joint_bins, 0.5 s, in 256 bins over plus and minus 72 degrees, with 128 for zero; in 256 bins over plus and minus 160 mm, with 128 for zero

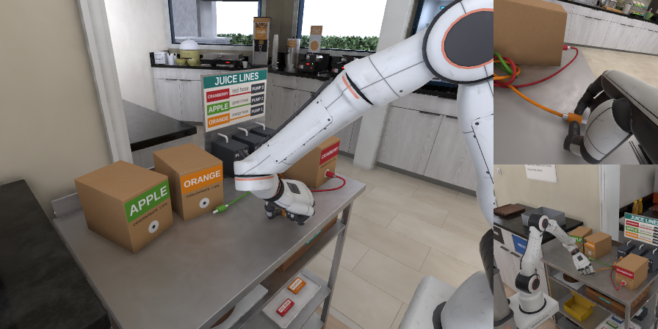R joints -14 23 115 -70 79 146, 560 -65 0, 31 -22 -92, -47 -88 5, 3, tips 25 50 154, 25 85 156, 9 65 89, -14 61 79, -31 59 72. Torso joints 466. Base. Camera 172 521 504, 62 -66 -44, -72 -69 2

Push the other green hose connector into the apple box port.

128 122 130 129 131 123 14 128 116 132 126 139 132 128 128 128 128 128 128 128 128 128 128 128 128 128
